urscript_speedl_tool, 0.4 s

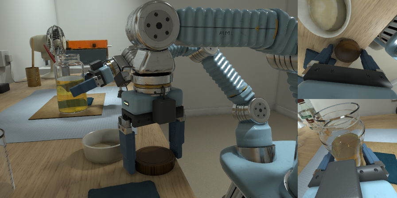R -238 141 692, -84 34 -42, -45 0 89, 86. L 4 205 374, 0 100 0, 87 0 50, 86. Camera 221, -1 25 97, 100 2 0

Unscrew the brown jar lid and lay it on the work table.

speedl(in_tool([-0.008, 0.002, 0.004, 0.00, 0.00, 0.00]), a=5) # right
rq_move(49) # right
speedl(in_tool([0.000, 0.000, 0.000, 0.00, 0.00, 0.00]), a=5) # left
rq_move(21) # left
